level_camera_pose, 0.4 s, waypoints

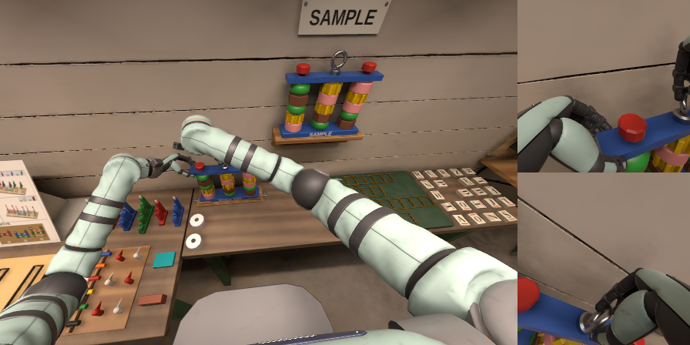R -122 417 434, 0 100 1, 31 -1 95, 9, tips 5 24 104, 14 54 106, 5 36 62. L -234 453 423, 70 71 7, 10 0 -100, 32, tips 13 -16 105, 18 -61 105, 4 -61 105. Base. Head -6 46. Camera 632, 0 74 67, 100 -1 0
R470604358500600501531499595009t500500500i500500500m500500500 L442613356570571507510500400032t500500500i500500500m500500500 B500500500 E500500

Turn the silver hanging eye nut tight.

R470604358500600500470500596000t523507498i497494498m500501499 L442613356569572507510500400016t500489498i500507499m500503499
